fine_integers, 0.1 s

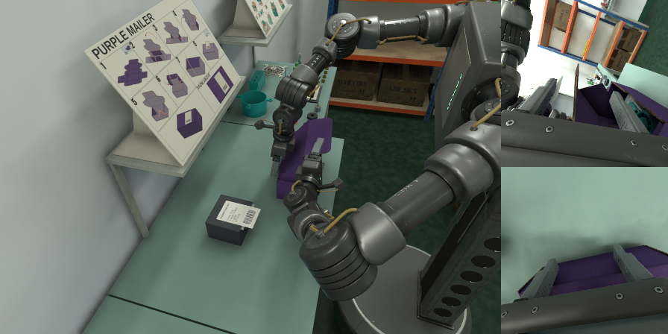R 570 51 71, 17 3 -99, 16 -99 0, 86. L 415 94 189, -1 -100 2, -10 -2 -99, 85. Base. Camera 301 857 841, 30 -67 -68, -93 -37 -5
57000,5086,7066,-31061,-2492,-2693,8649,41497,9433,18931,1004,-21428,21824,8459,0,0,0

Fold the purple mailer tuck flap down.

57017,5080,7041,-31053,-2491,-2718,8649,41552,9378,19151,1278,-21201,21726,9091,-14,0,-1
